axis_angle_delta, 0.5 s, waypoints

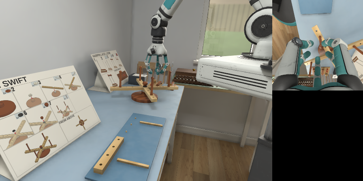R 533 67 228, 2 -1 -100, 95 -31 2, 49, tips 0 -32 147, 30 -10 147, 20 27 147, -19 26 147, -30 -10 147. Camera -209 736 428, 77 -56 -31, -58 -81 4

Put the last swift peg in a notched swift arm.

position: -8.1 -1.2 6.6; rotation: -0.08 1.00 -0.03 0.2; gripper: 5.0; thumb: 0.0 -0.1 0.0; index: 0.0 0.0 0.0; middle: 0.0 -0.1 0.0; ring: -0.1 0.1 0.0; little: -0.1 0.0 0.0
